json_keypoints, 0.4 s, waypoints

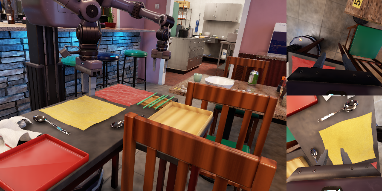R 436 -197 120, -1 0 -100, -97 25 1, 41. L 440 395 115, 0 0 -100, 98 21 0, 55. Base. Camera 987 -743 379, -47 82 -33, 85 52 8
{"right": {"points": [437.2, -196.5, 240.4, 465.6, -204.2, 120.2, 407.1, -188.8, 120.6]}, "left": {"points": [440.7, 394.4, 234.6, 477.1, 402.7, 114.6, 403.8, 386.7, 114.7]}, "base": [0.0, 0.0, 0.000]}

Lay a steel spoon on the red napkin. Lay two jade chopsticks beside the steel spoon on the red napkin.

{"right": {"points": [455.4, -186.0, 234.3, 485.4, -180.3, 114.4, 426.0, -191.6, 114.2]}, "left": {"points": [461.8, 374.7, 242.9, 497.8, 366.0, 122.8, 424.9, 383.7, 123.1]}, "base": [0.1, -0.1, 0.000]}
